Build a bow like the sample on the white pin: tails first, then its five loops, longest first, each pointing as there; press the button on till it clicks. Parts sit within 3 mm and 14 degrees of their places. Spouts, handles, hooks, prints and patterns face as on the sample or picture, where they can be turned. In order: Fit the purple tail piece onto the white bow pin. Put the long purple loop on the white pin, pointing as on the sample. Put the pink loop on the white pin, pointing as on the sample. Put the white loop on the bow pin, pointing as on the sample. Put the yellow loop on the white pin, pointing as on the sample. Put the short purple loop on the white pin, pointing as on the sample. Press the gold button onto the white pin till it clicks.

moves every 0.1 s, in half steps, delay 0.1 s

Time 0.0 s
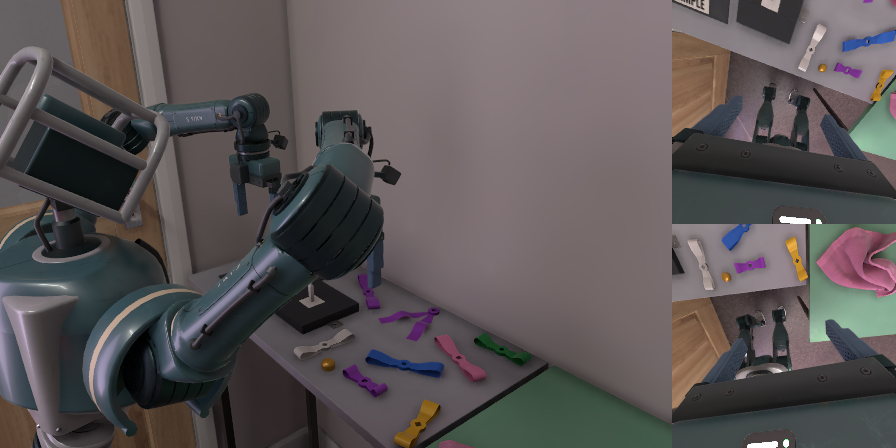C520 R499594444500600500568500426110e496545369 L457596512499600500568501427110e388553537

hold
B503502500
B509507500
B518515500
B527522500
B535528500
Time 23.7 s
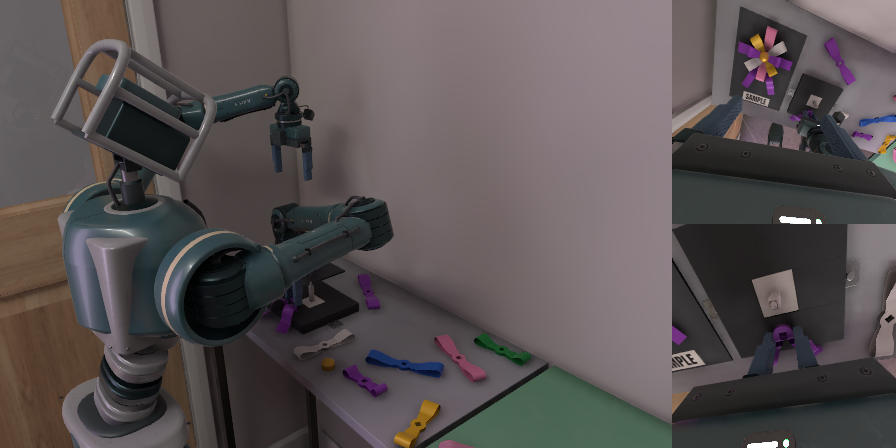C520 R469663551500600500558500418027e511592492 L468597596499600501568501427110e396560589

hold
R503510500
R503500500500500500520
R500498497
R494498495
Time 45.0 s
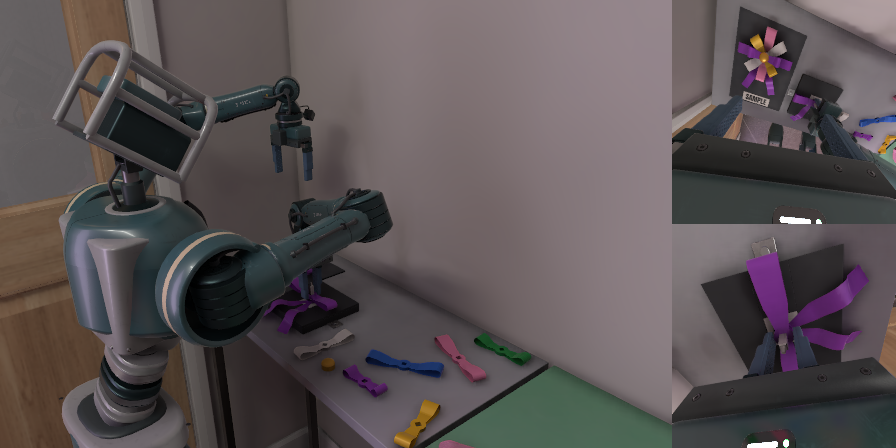C520 R479662558500600502418501443026e510589492 L469597596499600500568501427110e396561589

R500510500
hold
hold
R500500500
hold
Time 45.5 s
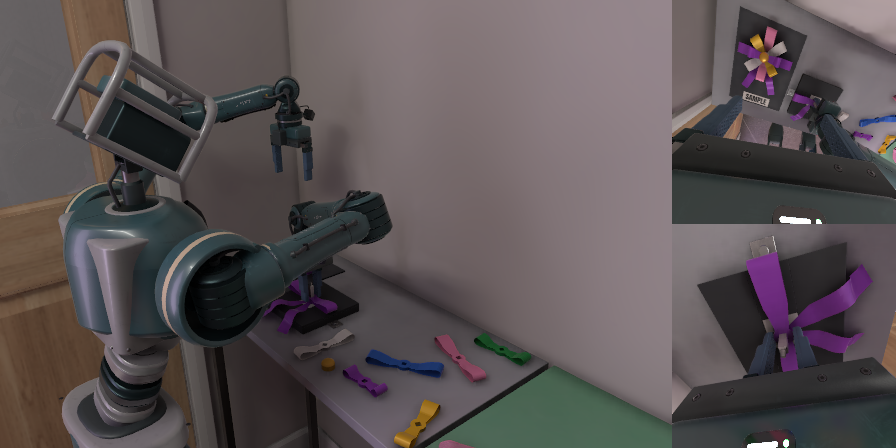C520 R479664558500600502418501443026e510589492 L469597596499600500568501427110e396560589

hold
hold
hold
R500500500500500500513
hold
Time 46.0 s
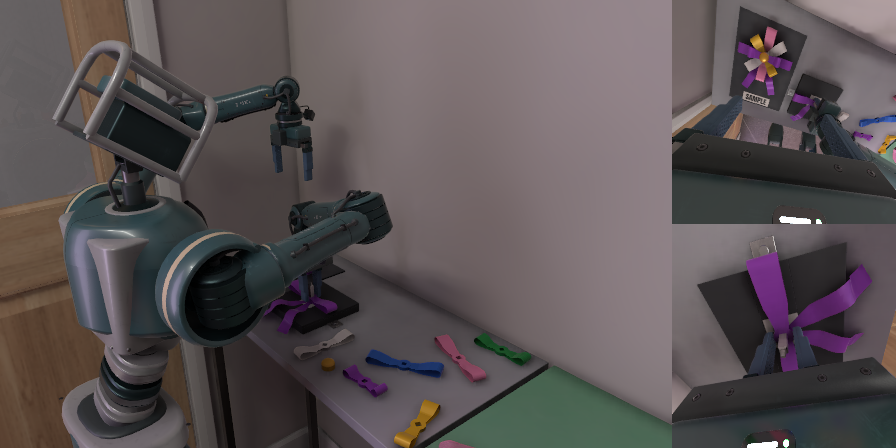C520 R479664558500600502418501443026e510589492 L469597596499600500568501427110e396561589

hold
hold
R500494500
R500482500500502500500
R499460502
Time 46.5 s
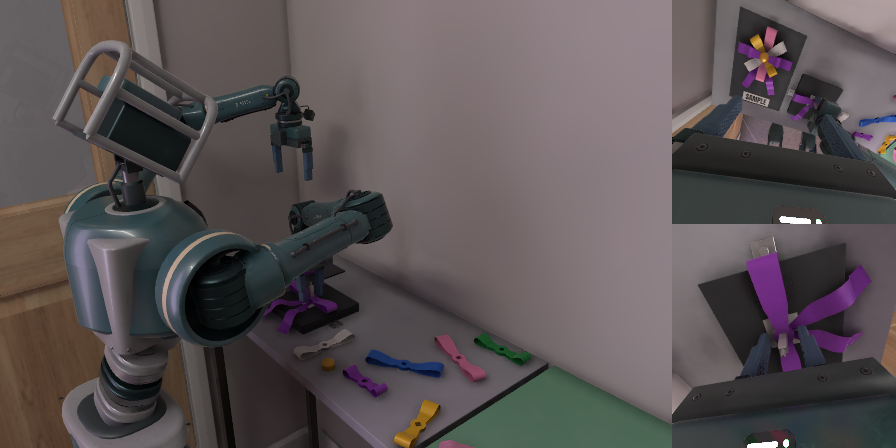C520 R479663558500600502418501443039e510589492 L469597596499600500568501427110e396561589

R497434500500504500500
R504426495500504500500
R520440485500504500500
R541464469500506500500
R565486452500506500500
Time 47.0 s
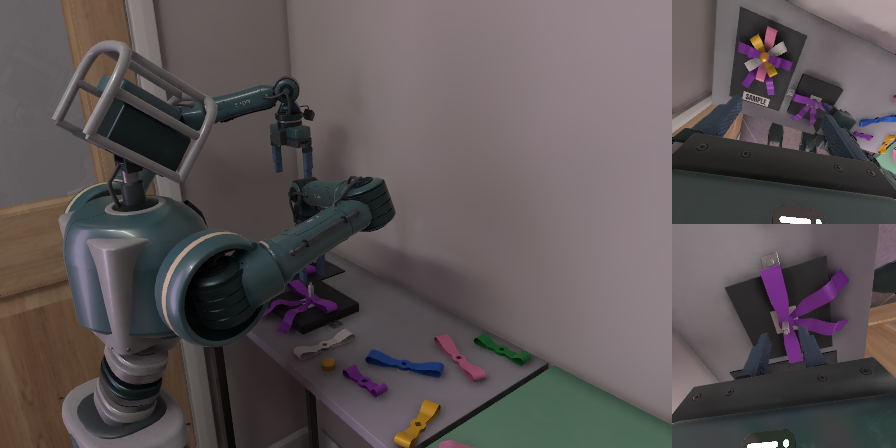C520 R481648556500600502416501446039e511582489 L468597596499600500568501427110e396561589

R580500439499506502500
R587506434499508502500
R588506435500508500500
R588504435498508499500e531500420
R586504435498508499500e524498422
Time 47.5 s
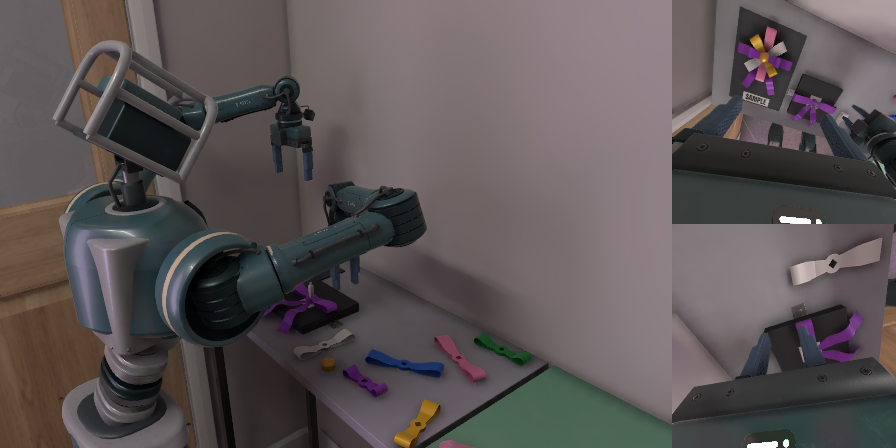C520 R502648540500600502413501451039e522582470 L469597596499600500568501427110e396561589

R586504435500508500500
R586504435499506502500
R587504434497506500500
R587504434498508499500
R588504435500508500500
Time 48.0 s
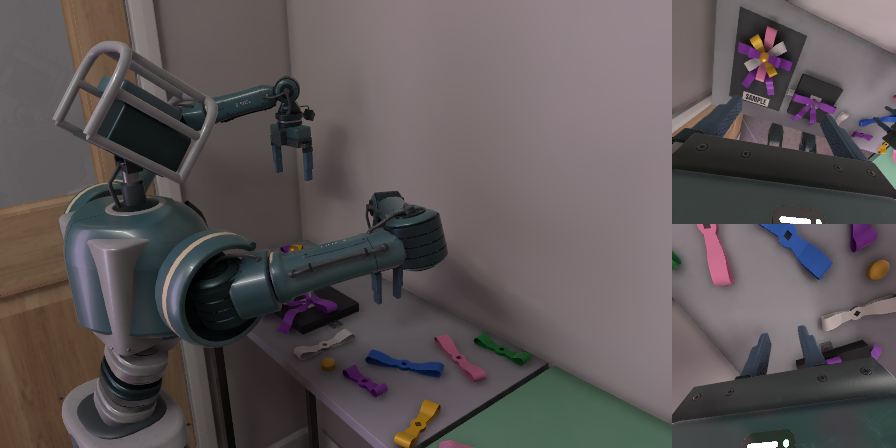C520 R525649522499600502410500457039e528583449 L469597596499600500568501427110e396561589

R588504435500508500500e502508440
R587504434498508499500e499504448
R584506437498508499500
R580516439500508500500
R571534447500508500500
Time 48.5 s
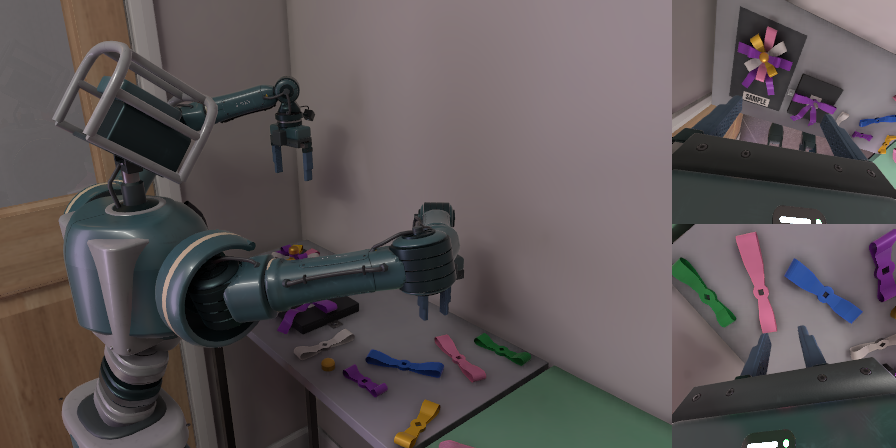C520 R548650505499600502407500464039e528586434 L469597596499600500568501427110e396561589

R551558462498508499500
R529562480498508499500
R512550492
R504530498
hold
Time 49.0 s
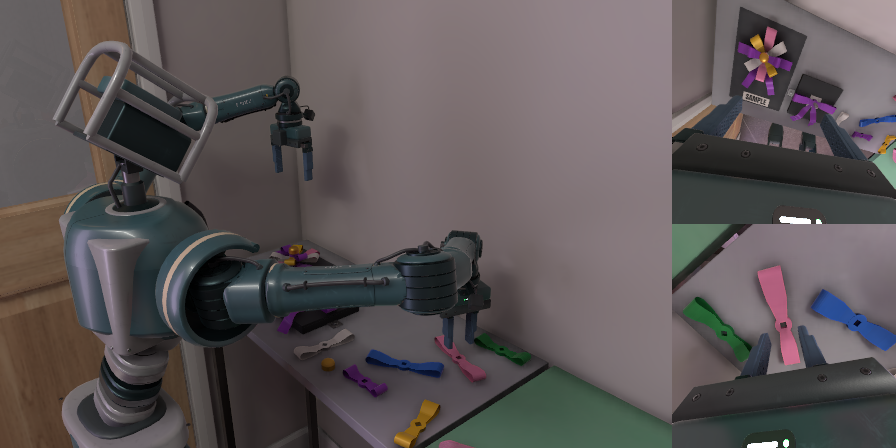C520 R558663498500600502405500470039e528592430 L469597597499600500568501427110e396561589

R499502502
hold
hold
R500506500500502500500
R501514498
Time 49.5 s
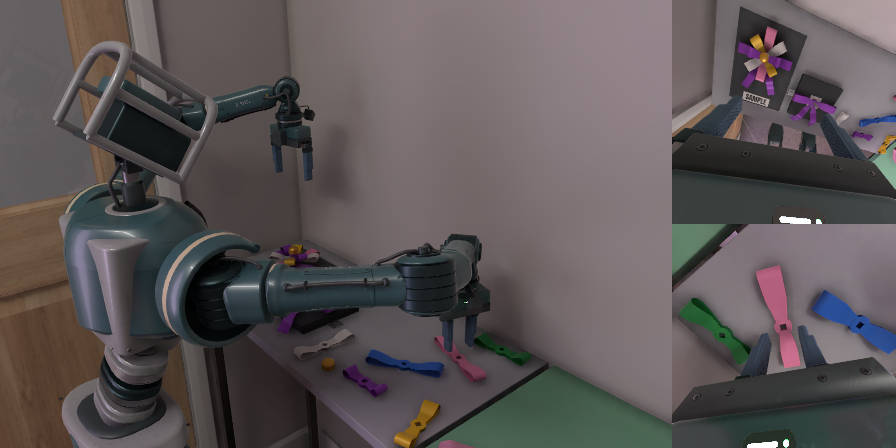C520 R558664498500600502405500470039e529593430 L469597596499600500568501427110e396561589

R501526498
R501532498
R500530500
R500520500
R500510500
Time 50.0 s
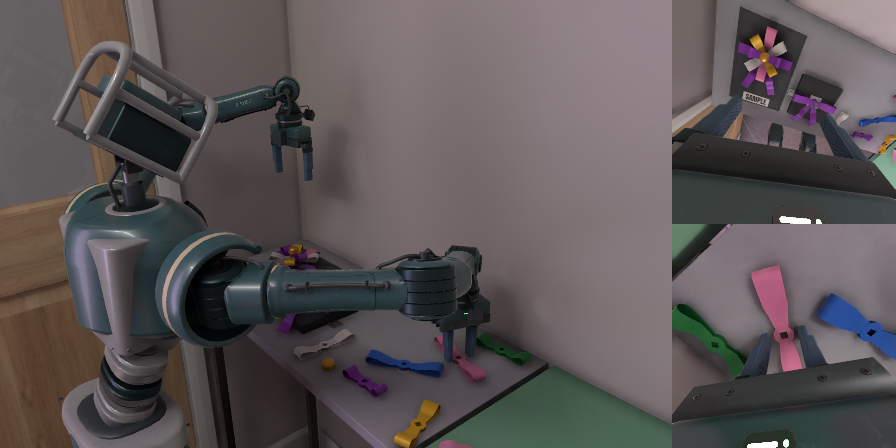C520 R558670498500600501404500470039e529595431 L469597596499600500568501427110e396561589

R502504501
hold
R500500500
R500500500500500500484
hold
R500500500
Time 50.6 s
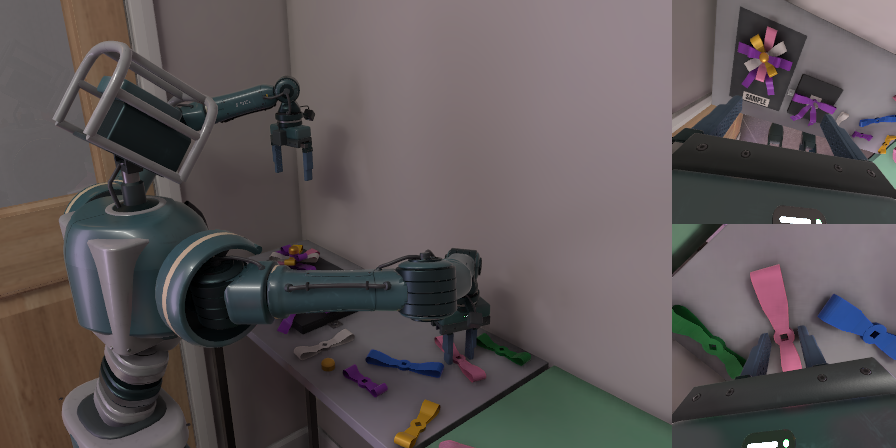C520 R558671498500600501404500470039e529596432 L469597596499600500568501427110e396561589

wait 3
R500500500500500500495
hold
hold
R499486502e500488503
R499470502500498500500
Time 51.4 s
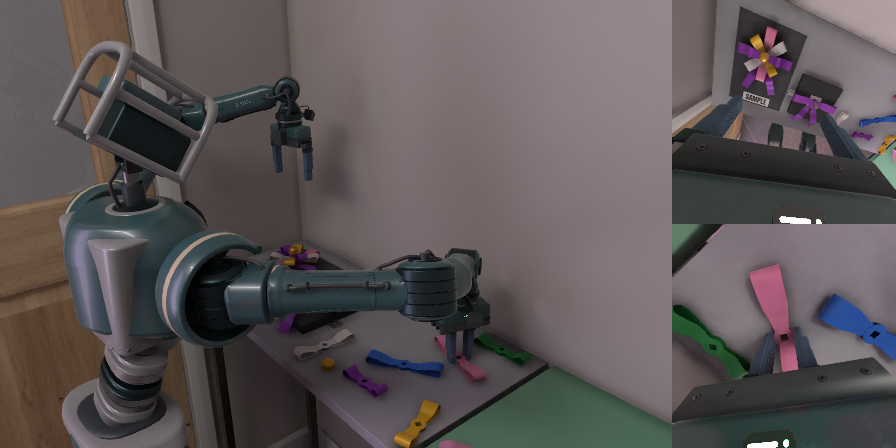C520 R558671498500600501404500471026e529596432 L469597596499600500568501427110e396561589

R499446502500490500500
R497430500500482500500
R495416503500474500500
R488416508500468500500
R474434520500464500500
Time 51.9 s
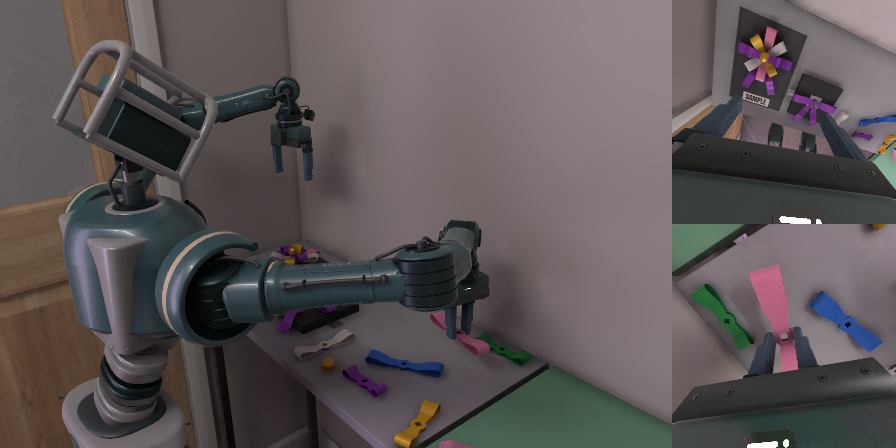C520 R557654498500600502410501456026e528590430 L469597596499600500568501427110e396560589

R459460531499462502500
R446482541499462502500
R440494546500464500500e500484528
R435500548500464500500e501488534
R435500548500462500500e501492537
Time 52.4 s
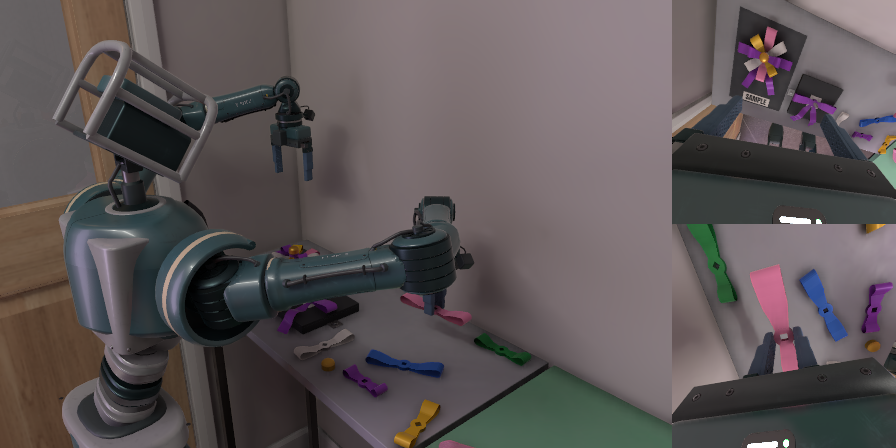C520 R544647508500600501430501429026e528585434 L469597596499600500568501427110e396560589

R435500548500462500500
R435500548502462501500
R435500548502462501500
R435500548500462500500
R437498549500464500500
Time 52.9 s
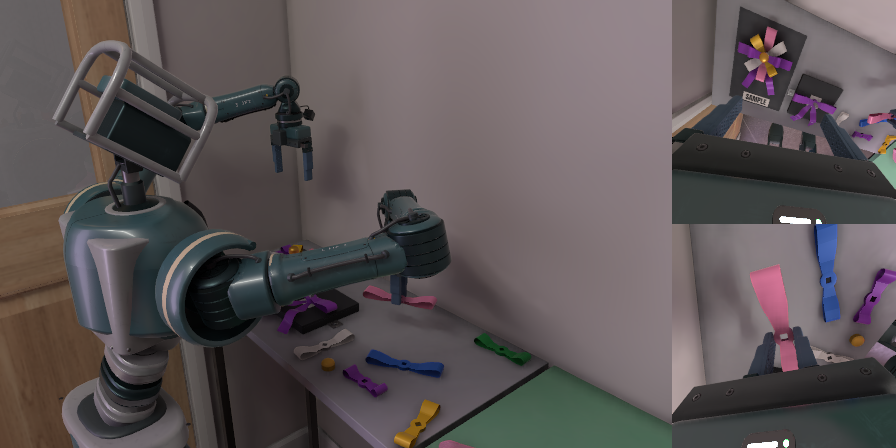C520 R527647521500600501459501409026e528584444 L469597596499600500568501427110e396560589

R437498549500464500500
R437500547500462500500e490492554
R437500547500462500500
R435500548500464500500
R437500549502464501500
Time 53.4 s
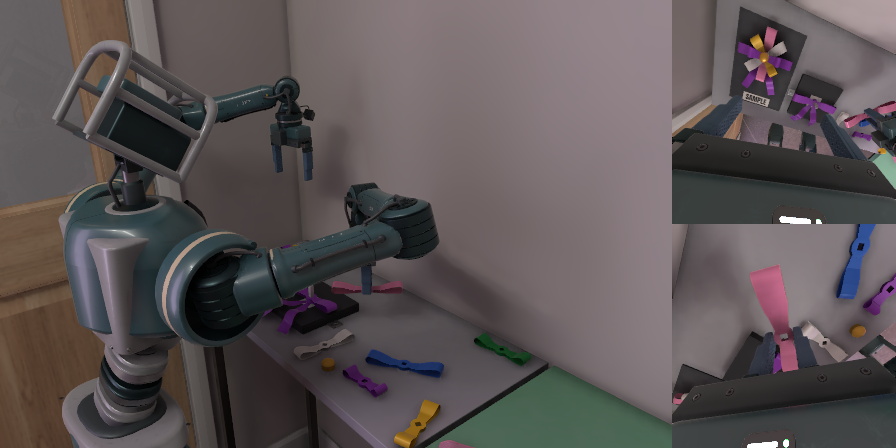C520 R510646533500600501492501400026e526583459 L469597596499600500568501427110e396560589

R437500549502462501500
R438498548500462500500
R437498547500462500500
R435500548500462500500
R435500548500464500500e465500562
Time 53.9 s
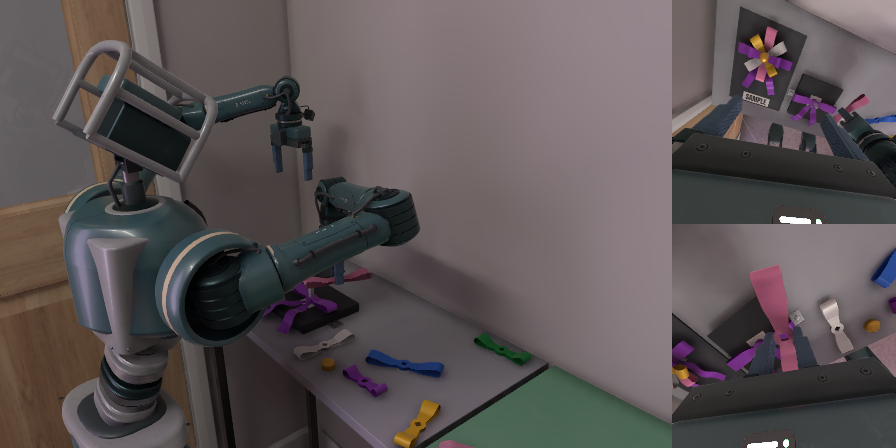C520 R494646546500600501526501404026e520583475 L469597596499600500568501427110e396560589

R438500548500464500500e464498558
R445504543502466501500
R451512535502470501500
R470522522500478500500
R487526510500488500500
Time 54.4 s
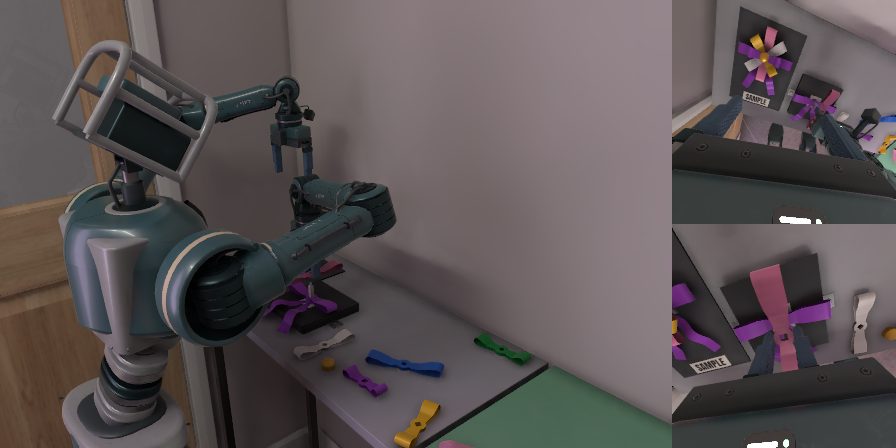C520 R479648557499600501554501416026e512585489 L469597596499600500568501427110e396560589

R497520503500494500500
hold
hold
hold
R501500498500502500500
R503504500
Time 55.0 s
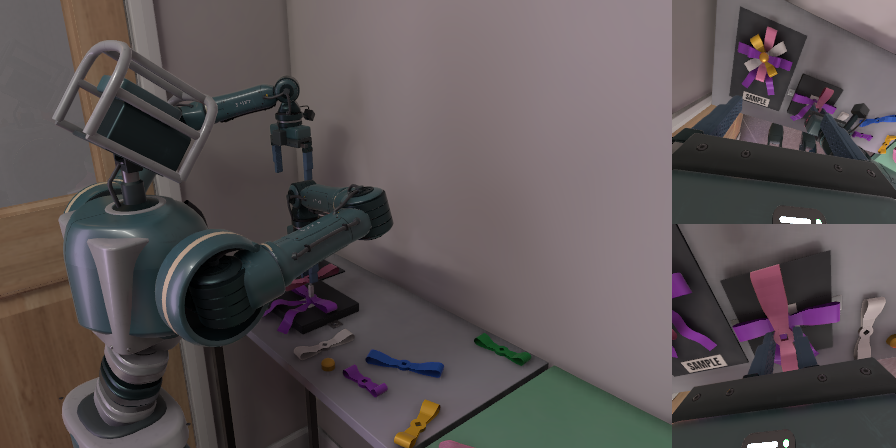C520 R478651558500600500558501418026e511587491 L469597596499600500568501427110e396560589

R503508500
R503510500
R501510498
R500510500
R500512500
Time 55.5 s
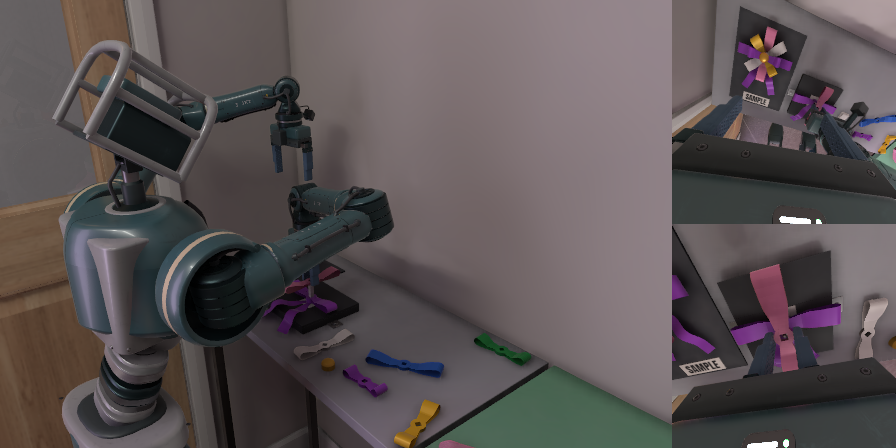C520 R479653558499600500557501418026e511588491 L469597596499600500568501427110e396560589

R500512500
R500510500
R500510500
R500512500
R500512500
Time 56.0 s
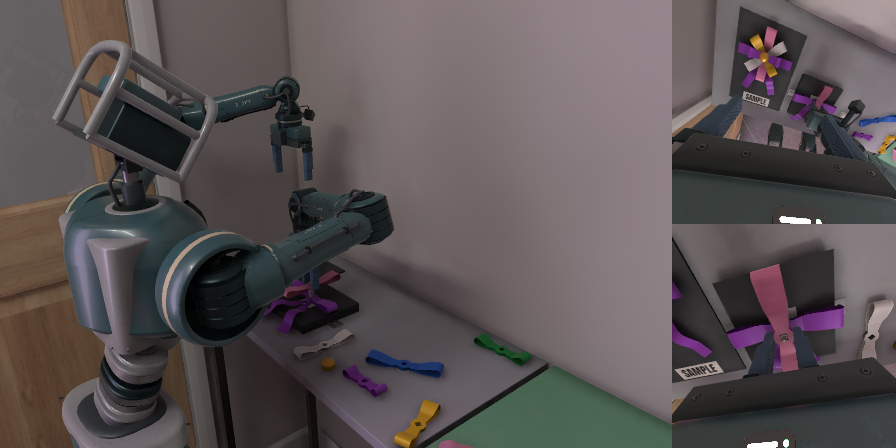C520 R479656558500600500557500418026e511589491 L469597596499600500568501427110e396560589

R498510499
R498510499
R500512500
R500512500
R500510500
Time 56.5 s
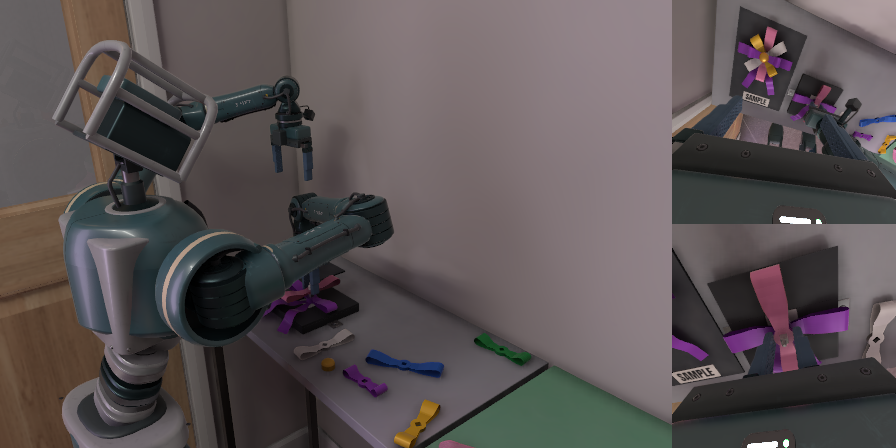C520 R479659558500600500557500418026e511591492 L469597596499600500568501427110e396560589

R500510500
R500510500
R500512500
hold
R500504500
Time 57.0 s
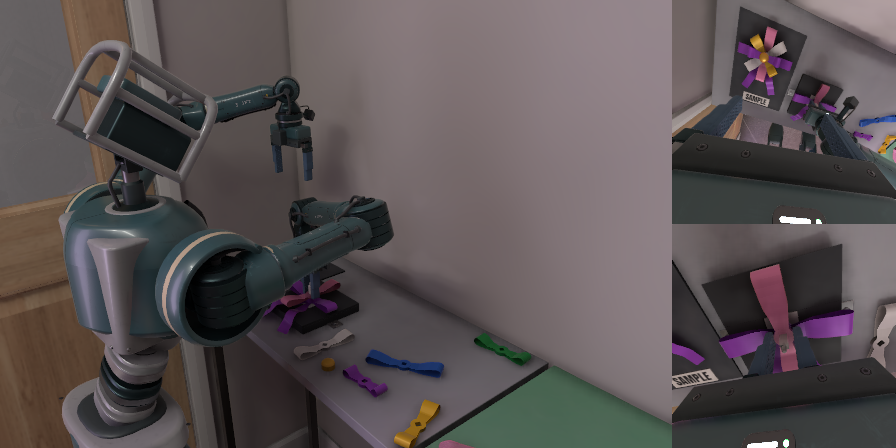C520 R479662558500600500557500418026e511592492 L469597596499600500568501427110e396560589

hold
hold
R500502500500500500513
hold
hold
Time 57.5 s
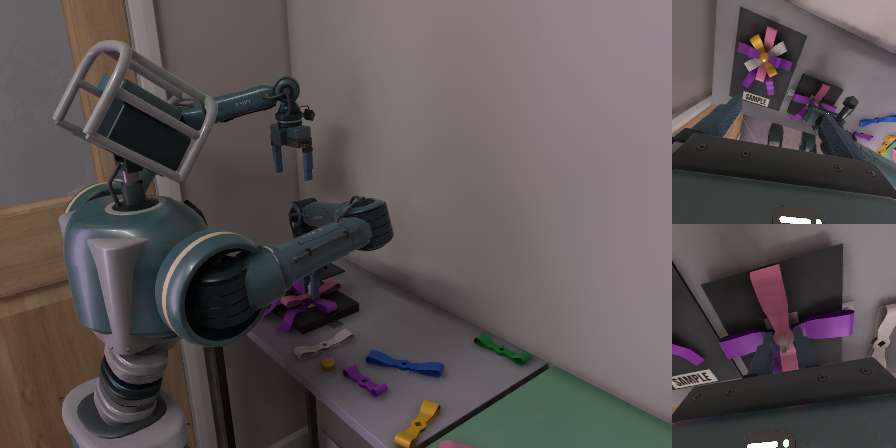C520 R479662558500600500557500418031e511593492 L469597596499600500568501427110e396560589

hold
R499492502
R499478502
R500456500
R498434499500502500500
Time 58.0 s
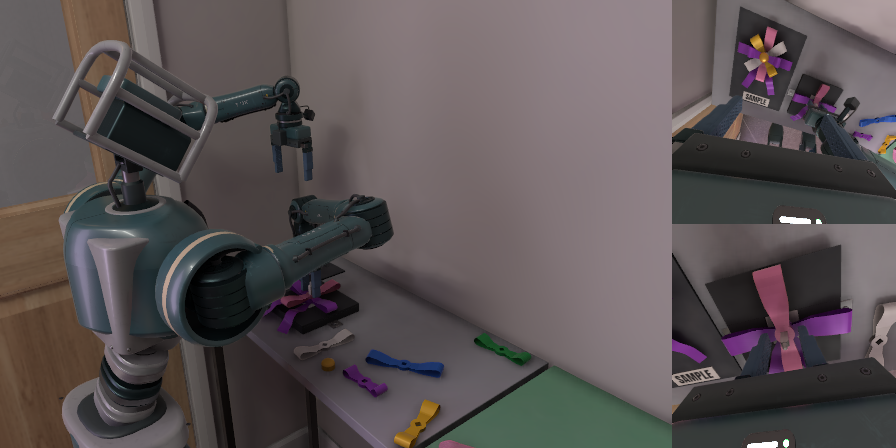C520 R479659558500600500557501418039e511592492 L469597596499600500568501427110e396560589

R501434486
R506452464
R513478439500502500500
R518496414e541480430
R520508398499502502500e544490420
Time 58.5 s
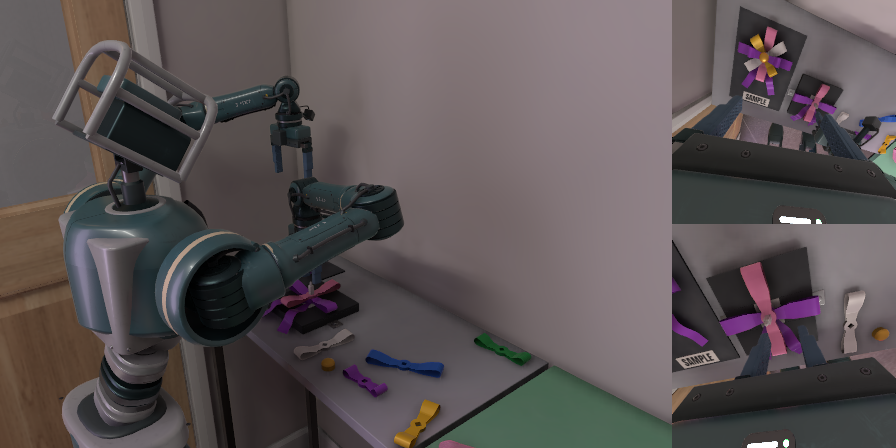C520 R480647548500600501556501417039e515584485 L469597596499600500568501427110e396560589

R521508394499502502500e543496411
R521514394500504500500e539500408
R520522398
R517538416497502500500
R513560439497502500500
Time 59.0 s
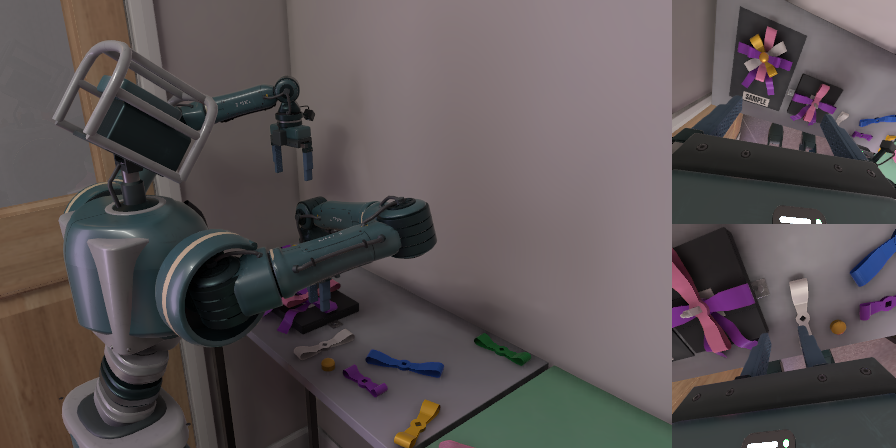C520 R485652521500600501554501416039e525583462 L469597596499600500568501427110e396561589

R508564465
R504552485500502500500
R500530497500502500500
R500512500
hold
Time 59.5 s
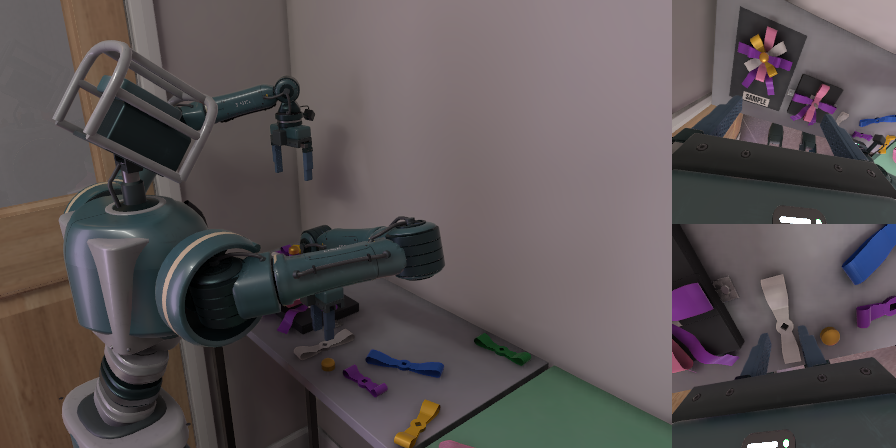C520 R487664515500600501552501415039e528590455 L469597596499600500568501427110e396561589

hold
R500506500
R500514500
R503526500
R503532500
R501530498
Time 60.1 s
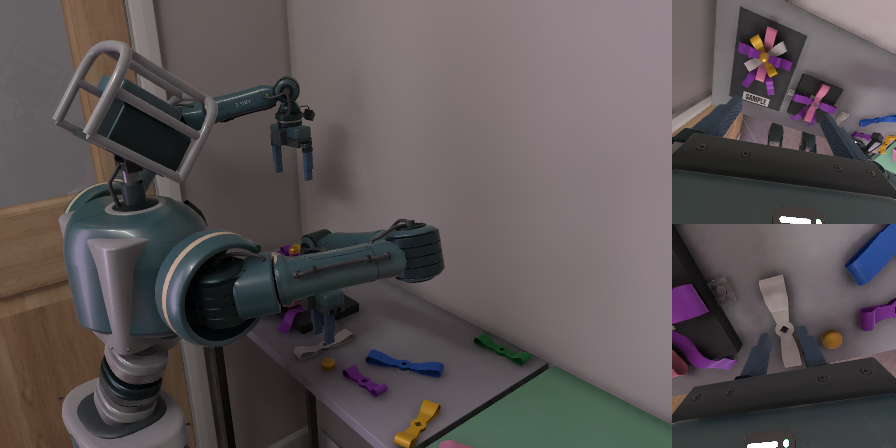C520 R487667515500600500552500415039e528592456 L469597596499600500568501427110e396560589

R500520500
R500510500
hold
hold
R500500500500500500484
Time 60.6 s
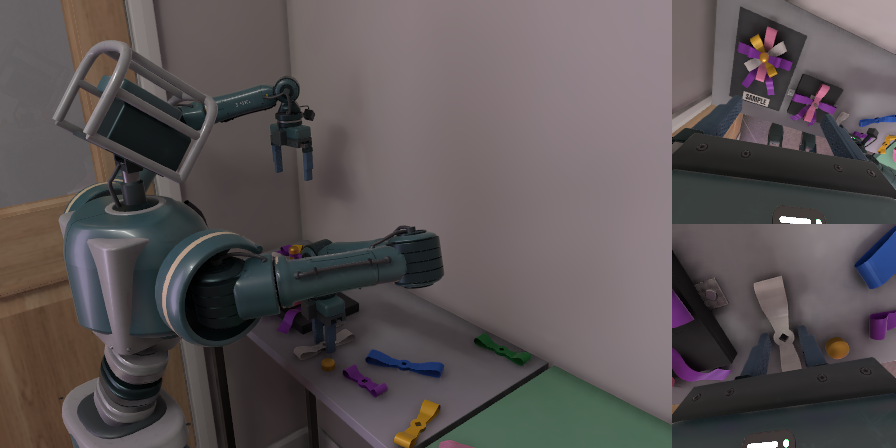C520 R487672515500600500552500415039e528595456 L469597596499600500568501427110e396560589

hold
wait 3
R500500500500500500495
hold
hold
R499486502
